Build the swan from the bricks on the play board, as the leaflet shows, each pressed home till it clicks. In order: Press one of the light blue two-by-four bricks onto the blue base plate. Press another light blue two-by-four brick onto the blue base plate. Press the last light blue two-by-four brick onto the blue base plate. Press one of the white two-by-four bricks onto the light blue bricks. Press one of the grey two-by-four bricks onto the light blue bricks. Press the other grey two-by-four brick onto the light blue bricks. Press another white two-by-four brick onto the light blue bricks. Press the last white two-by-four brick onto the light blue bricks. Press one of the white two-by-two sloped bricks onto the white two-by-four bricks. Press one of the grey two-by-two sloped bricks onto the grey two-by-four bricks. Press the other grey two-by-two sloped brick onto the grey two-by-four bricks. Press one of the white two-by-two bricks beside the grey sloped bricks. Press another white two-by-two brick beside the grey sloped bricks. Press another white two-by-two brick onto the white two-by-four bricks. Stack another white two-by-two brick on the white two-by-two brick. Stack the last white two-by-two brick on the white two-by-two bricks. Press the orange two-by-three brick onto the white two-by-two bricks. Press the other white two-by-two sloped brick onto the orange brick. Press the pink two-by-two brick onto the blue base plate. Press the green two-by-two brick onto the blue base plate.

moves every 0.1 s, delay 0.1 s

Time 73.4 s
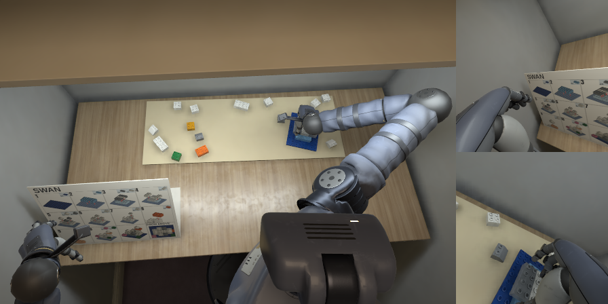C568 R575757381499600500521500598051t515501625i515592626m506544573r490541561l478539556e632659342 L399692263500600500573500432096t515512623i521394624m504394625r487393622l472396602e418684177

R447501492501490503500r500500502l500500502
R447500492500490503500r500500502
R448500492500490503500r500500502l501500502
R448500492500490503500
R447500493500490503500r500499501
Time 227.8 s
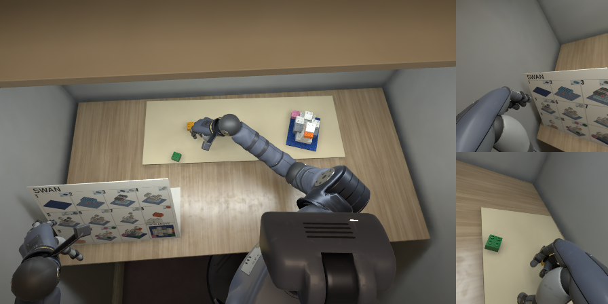C568 R476759362491599487419501558030t515516624i515578625m506544574r490540566l479539559e566743322 L399692264500600500573500432096t515512623i521394624m504394625r487393622l472396602e418683176

R459501484496486503500
R465502486496488503500e477491509
R476505491497491502500e488491512
R486507495499494501500e494494508
R494505498e497498503
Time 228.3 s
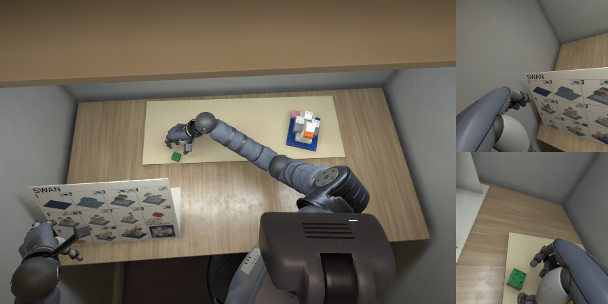C568 R455760354492597477407500536030t515516624i515578625m506544574r490540566l479539559e552738328 L399692264500600500573500432096t515512623i521394624m504394625r487393622l472396602e418683177

hold
R500500500
hold
R501501500
R501507500499501500500
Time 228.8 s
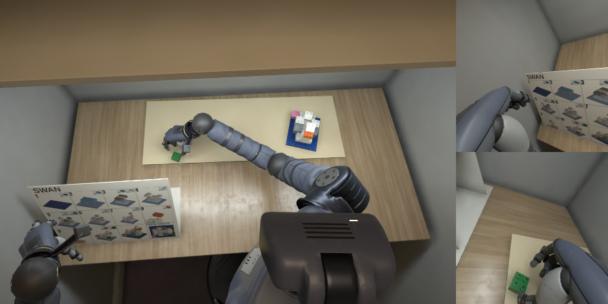C568 R454761353492597477406500534030t515516624i515578625m506544574r490540566l479539559e551738329 L399692264500600500573500432096t515512623i521394624m504394625r487393622l472396602e418684177

R501514499t500505500i500496500
R501516499500501500500i500495500
R500515500t500505500i500495500
R500511500t500504500i500495500
R500507500t500503500i500495500
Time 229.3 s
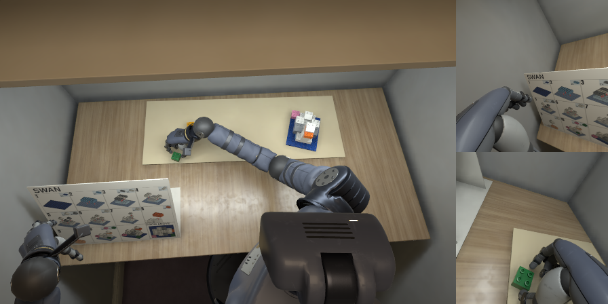C568 R454768353491597477406500535023t515521624i515573625m506544574r490540566l479539559e552739327 L399692264500600500573500432096t515512623i521394624m504394625r487393622l472396602e418684177

R500504500t500503500i500495500
Rt500504500i500495500
Ri500495500
Rt500501500i500498500
Rt501508498i501491497m500500499r500500499l500500499
Rt502516496i503483495m500500497r500500497l500500497e506495511
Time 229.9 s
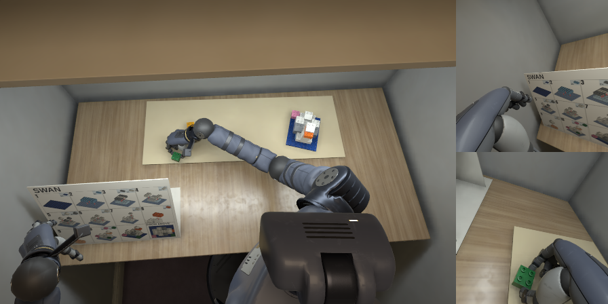C568 R454770353491597477406500535017t515524624i515568626m506544574r490540566l479539559e553740326 L399692264500600500573500432096t515512623i521394624m504394625r487393622l472396602e418684177

Rt502521494i503479493l501500497e511489522
Rm500500497r500500497e512486526
Rt502521494m500500497r500500497l501501498e511485526
Rm500500497l500500498e509483525
Rm500500497r500500497l500500498e508482524
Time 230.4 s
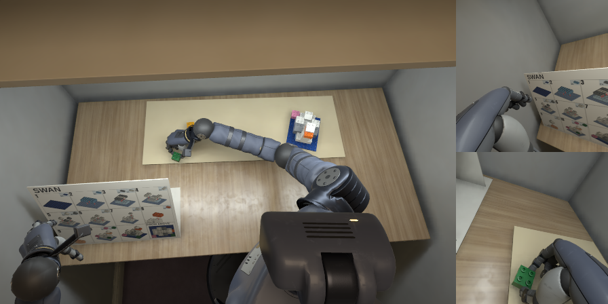C568 R454770353491597477406500535015t515525624i515566625m506544569r490540561l479540555e557734337 L399692264500600500573500432096t515512623i521394624m504394625r487393622l472396602e418683177

Rm500500497l500500498e506485519
Rm500500497r500501497l500501498
hold
Rm500500497l500501498
Rt501521494m500501498r499501499
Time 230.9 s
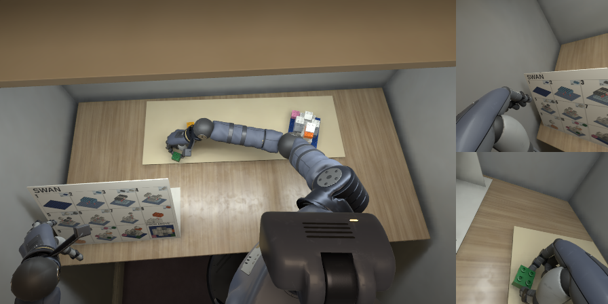C568 R454770353491597477406500535015t515525624i515566625m507544565r490541558l479540552e560728344 L399692264500600500573500432096t515512623i521394624m504394625r487393622l472396602e418683177

hold
R501496500500499500500
R501487500500497500500r500501499l500501500
R505478501500493500500
R513472502500489500500
